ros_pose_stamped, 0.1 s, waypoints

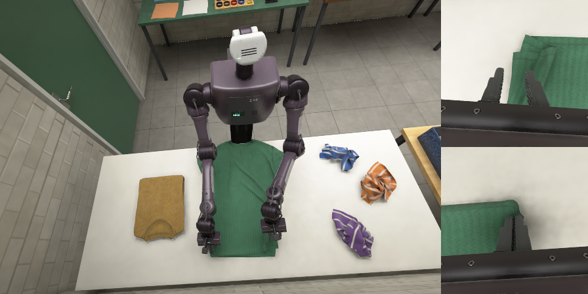R 705 -215 825, 47 0 -88, 0 -100 0, 2. L 661 110 890, 45 17 -88, 0 -98 -19, 31. Base. Camera 722 -66 2014, -45 -6 -89, 3 100 -9
right_pose: {position: {x: 0.7049, y: -0.2146, z: 0.8250}, orientation: {x: -0.970, y: -0.001, z: -0.242, w: 0.002}}
right_gripper: {position: 0.0022}
left_pose: {position: {x: 0.6613, y: 0.1101, z: 0.8901}, orientation: {x: -0.969, y: 0.023, z: -0.229, w: 0.092}}
left_gripper: {position: 0.0308}
base: {forward: 0.0000, left: 0.0000, turn_left: 0.000}

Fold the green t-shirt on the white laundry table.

right_pose: {position: {x: 0.7047, y: -0.2150, z: 0.8269}, orientation: {x: -0.970, y: -0.001, z: -0.242, w: 0.001}}
right_gripper: {position: 0.0000}
left_pose: {position: {x: 0.6357, y: 0.1558, z: 0.9087}, orientation: {x: -0.974, y: 0.011, z: -0.223, w: 0.043}}
left_gripper: {position: 0.0338}
base: {forward: 0.0004, left: 0.0000, turn_left: 0.000}
